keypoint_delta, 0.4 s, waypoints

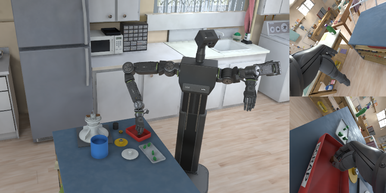R 10 1174 1751, -20 98 -6, 32 0 -95, 7, tips 12 29 104, 20 48 105, 6 49 105, -8 35 47, -18 35 43. L 619 764 1467, 0 100 0, 23 0 97, 81, tips 13 10 103, 18 -89 104, 3 -90 105, -11 -90 102, -24 -88 86. Base. Camera 1202, 2 45 89, 100 -4 0

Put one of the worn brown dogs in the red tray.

R502503501503501493499501507t503514495i498492497m499493497r499501500l500500499 L500500500 B500500500
